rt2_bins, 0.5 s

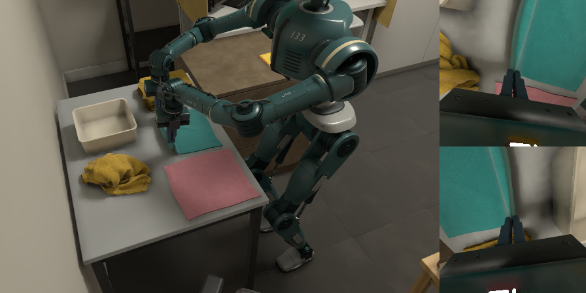R 496 -253 61, 13 -1 -99, 99 -6 13, 5. L 508 -62 63, 13 -1 -99, -99 7 -13, 4. Base. Camera 745 963 988, -28 -68 -68, -92 38 0

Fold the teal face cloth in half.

0 99 130 148 129 98 128 240 99 130 147 129 96 128 255 128 128 128
